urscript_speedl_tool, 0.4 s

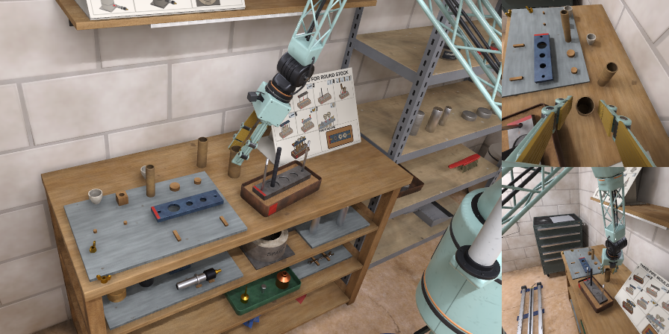R 53 847 1223, -43 90 -8, -18 -1 98, 67. Camera 947, 7 59 80, 99 -11 0

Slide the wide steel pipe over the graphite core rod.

speedl(in_tool([0.001, 0.000, 0.001, 0.00, 0.00, 0.00]), a=5)
rq_move(217)
